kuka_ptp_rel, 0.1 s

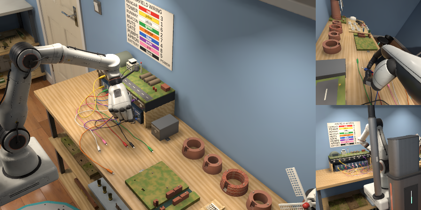R joints -2 16 103 -67 91 119, 580 -114 110, 25 -19 -95, -55 -83 3, 0, tips 24 51 154, 26 77 157, 9 64 89, -14 60 80, -31 59 72. Torso joints 408. Base. Camera -134 -1266 1181, 48 65 -59, 80 -60 0

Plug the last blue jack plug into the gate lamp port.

PTP_REL {A1 -2.01, A2 -2.14, A3 0.89, A4 -0.64, A5 0.11, A6 -1.59}
